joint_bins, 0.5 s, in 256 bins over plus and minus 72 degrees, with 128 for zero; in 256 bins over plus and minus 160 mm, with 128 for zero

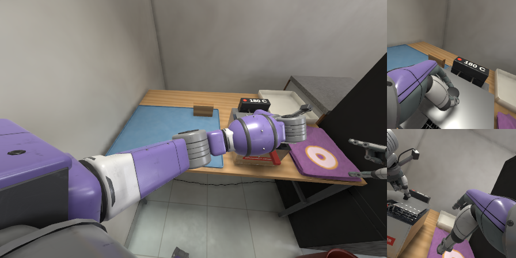R joints 80 80 -95 94 42 17 48, 527 -334 254, 53 40 -74, 73 22 64, 64, tips 15 -8 124, 15 99 126, 6 44 75, -10 40 66. L joints 68 -7 -62 63 -8 -88 136, 627 -66 223, 64 -28 -72, -40 -92 0, 13, tips 16 -28 124, 16 -67 125, 6 -45 62, -10 -43 56. Torso joints 525. Base. Head 26 45. Camera 95 35 613, 64 31 -71, 43 -90 0

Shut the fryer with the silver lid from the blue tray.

128 128 128 128 128 128 128 171 128 128 128 128 128 128 128 128 128 128 128 128 131 129 114 122 138 133 140 1 128 128 128 128 128 128 128 128 128 128 128 128 128 128 128 128 128 128
